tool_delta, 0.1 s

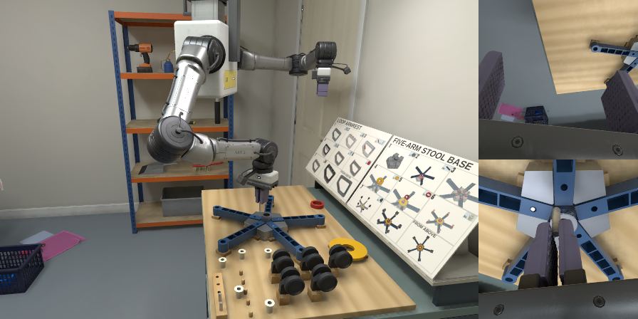R 82 428 943, 0 100 0, -81 0 58, 6. L 362 94 1327, 0 100 0, -20 0 -98, 94. Base. Camera 1406, 0 29 96, 100 -1 0

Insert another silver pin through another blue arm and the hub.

R451512511500500500494 L500500500 B500500500
